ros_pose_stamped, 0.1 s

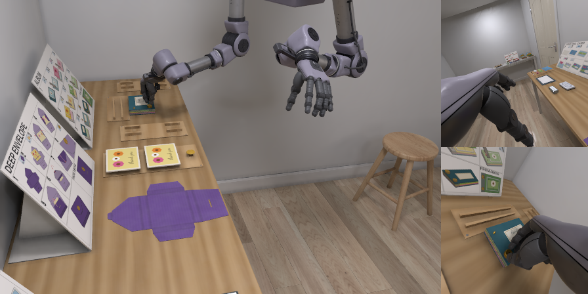R 361 -351 59, -1 -1 -100, 3 -100 1, 7, tips 15 36 125, 21 58 125, 5 58 125, -11 40 66, -27 38 59. L 329 401 300, 45 18 -87, -30 -89 -34, 96, tips 15 12 123, 26 -105 124, 5 -106 125, -16 -106 122, -40 -102 103. Base. Camera 1123 1032 752, -55 -66 -50, -78 63 3
right_pose: {position: {x: 0.3610, y: -0.3510, z: 0.0585}, orientation: {x: 1.000, y: 0.013, z: -0.003, w: 0.006}}
right_gripper: {position: 0.0070}
right_thumb: {thumb_x: 0.0152, thumb_y: 0.0360, thumb_z: 0.1245}
right_index: {index_x: 0.0215, index_y: 0.0585, index_z: 0.1252}
right_middle: {middle_x: 0.0050, middle_y: 0.0575, middle_z: 0.1254}
right_ring: {ring_x: -0.0113, ring_y: 0.0403, ring_z: 0.0660}
right_little: {little_x: -0.0271, little_y: 0.0377, little_z: 0.0590}
left_pose: {position: {x: 0.3290, y: 0.4012, z: 0.2999}, orientation: {x: -0.950, y: 0.188, z: -0.210, w: 0.136}}
left_gripper: {position: 0.0960}
left_thumb: {thumb_x: 0.0150, thumb_y: 0.0120, thumb_z: 0.1231}
left_index: {index_x: 0.0259, index_y: -0.1054, index_z: 0.1244}
left_middle: {middle_x: 0.0050, middle_y: -0.1062, middle_z: 0.1253}
left_ring: {ring_x: -0.0161, ring_y: -0.1064, ring_z: 0.1217}
left_little: {little_x: -0.0397, little_y: -0.1020, little_z: 0.1032}
base: {forward: 0.0000, left: 0.0000, turn_left: 0.000}

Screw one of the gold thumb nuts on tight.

right_pose: {position: {x: 0.3596, y: -0.3517, z: 0.0590}, orientation: {x: 0.958, y: 0.287, z: 0.004, w: 0.010}}
right_gripper: {position: 0.0000}
right_thumb: {thumb_x: 0.0157, thumb_y: 0.0429, thumb_z: 0.1221}
right_index: {index_x: 0.0216, index_y: 0.0562, index_z: 0.1243}
right_middle: {middle_x: 0.0050, middle_y: 0.0548, middle_z: 0.1239}
right_ring: {ring_x: -0.0115, ring_y: 0.0402, ring_z: 0.0654}
right_little: {little_x: -0.0271, little_y: 0.0378, little_z: 0.0588}
left_pose: {position: {x: 0.3294, y: 0.4009, z: 0.3000}, orientation: {x: -0.950, y: 0.188, z: -0.211, w: 0.136}}
base: {forward: 0.0001, left: 0.0000, turn_left: 0.000}
